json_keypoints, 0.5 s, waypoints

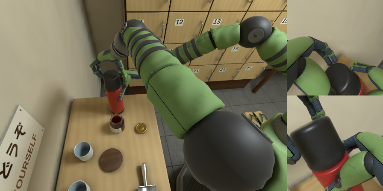R 801 176 150, 0 85 -53, 98 10 15, 69, tips 16 -1 148, 23 82 144, 6 84 144. L 804 168 256, 0 -1 -100, -94 -35 1, 97, tips 15 15 143, 23 -97 144, 6 -97 143. Camera 434 467 720, 35 -51 -78, -79 -61 5
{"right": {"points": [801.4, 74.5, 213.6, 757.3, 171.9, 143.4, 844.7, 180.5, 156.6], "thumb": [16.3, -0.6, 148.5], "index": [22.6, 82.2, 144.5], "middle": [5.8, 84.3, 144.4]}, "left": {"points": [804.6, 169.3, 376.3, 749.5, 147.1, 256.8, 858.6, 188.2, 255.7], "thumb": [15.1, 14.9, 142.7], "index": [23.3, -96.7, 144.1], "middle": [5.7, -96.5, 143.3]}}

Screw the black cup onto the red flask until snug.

{"right": {"points": [802.2, 74.0, 212.7, 765.1, 172.3, 143.8, 838.1, 179.5, 154.6], "thumb": [16.3, 26.1, 150.4], "index": [20.0, 56.7, 139.1], "middle": [6.0, 68.6, 140.9]}, "left": {"points": [808.1, 164.7, 376.5, 791.9, 108.2, 256.7, 824.5, 220.4, 256.3], "thumb": [14.9, 15.1, 142.9], "middle": [5.7, -96.8, 143.6]}}
